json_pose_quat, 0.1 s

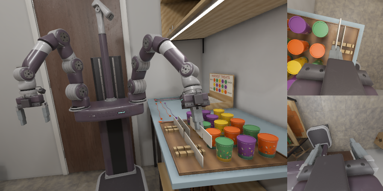R 274 -341 129, 0 0 -100, 0 -100 0, 94. L 547 355 106, 41 -5 -91, -12 -99 0, 2. Base. Camera 1031 80 347, -97 15 -20, 17 98 -8
{"right": {"position": [0.274, -0.341, 0.129], "rotation": [0.000, -1.000, 0.000, 0.001], "gripper": 0.094}, "left": {"position": [0.547, 0.355, 0.106], "rotation": [0.012, 0.976, -0.058, 0.211], "gripper": 0.002}, "base": [0.000, 0.000, 0.000]}

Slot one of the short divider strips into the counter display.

{"right": {"position": [0.275, -0.340, 0.129], "rotation": [0.000, -1.000, 0.000, 0.000]}, "left": {"position": [0.518, 0.374, 0.124], "rotation": [0.004, 0.977, -0.024, 0.211], "gripper": 0.000}}
